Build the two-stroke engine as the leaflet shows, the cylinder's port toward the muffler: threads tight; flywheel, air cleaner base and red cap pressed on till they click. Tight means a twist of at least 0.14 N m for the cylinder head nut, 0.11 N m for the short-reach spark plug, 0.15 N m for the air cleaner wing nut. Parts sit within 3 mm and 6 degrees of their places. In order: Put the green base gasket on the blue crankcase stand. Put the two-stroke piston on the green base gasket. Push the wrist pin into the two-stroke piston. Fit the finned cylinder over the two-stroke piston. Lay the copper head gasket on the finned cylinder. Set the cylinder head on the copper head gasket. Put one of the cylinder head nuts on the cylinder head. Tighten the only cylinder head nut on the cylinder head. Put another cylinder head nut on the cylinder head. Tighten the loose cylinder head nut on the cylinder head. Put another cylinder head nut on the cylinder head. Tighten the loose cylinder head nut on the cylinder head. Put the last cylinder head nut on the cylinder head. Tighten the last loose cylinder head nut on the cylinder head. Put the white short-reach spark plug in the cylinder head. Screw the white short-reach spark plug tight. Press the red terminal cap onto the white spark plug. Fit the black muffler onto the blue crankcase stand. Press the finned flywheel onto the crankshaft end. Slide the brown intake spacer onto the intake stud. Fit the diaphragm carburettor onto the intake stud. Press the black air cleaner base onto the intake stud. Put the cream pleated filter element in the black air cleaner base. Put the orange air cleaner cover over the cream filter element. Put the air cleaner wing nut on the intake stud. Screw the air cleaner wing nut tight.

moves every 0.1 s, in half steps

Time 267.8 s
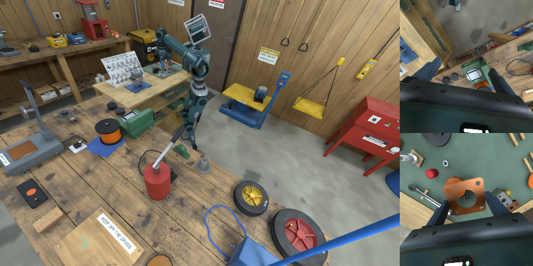C544 R425740818501600501464499593083e492696789 L449641557500600500525500403110e514620543

R414470408
R419470403
R425470399
R430470396
R438470397498496499500
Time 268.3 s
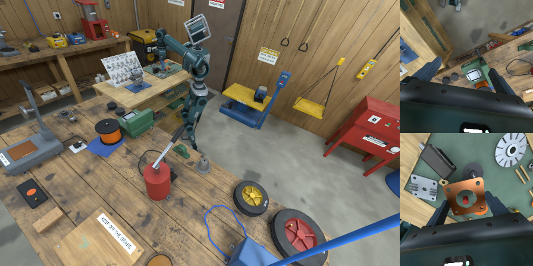C544 R404732792501600502464499593083e477687791 L449641557500600500525500403110e514620543

R443472400497494501500
R448472400499490502500
R448470393499482502500e431506468
R447468387497474501500e427498465
R450466386497470501500e427490460
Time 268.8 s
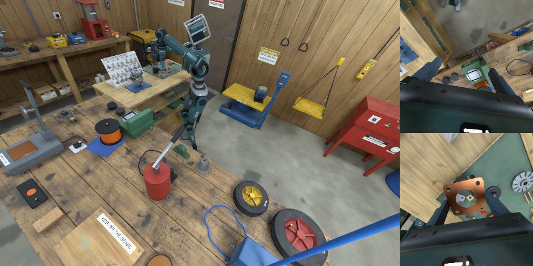C544 R389724764501600501452499588083e459685785 L449641557500600500525500403110e514620544

R453464383497468501500e426484456
R456462381497466501500e426474454
R459462382497466501500e426470447
R459460382499466502500e430464442
R461460383499470502500e429458434
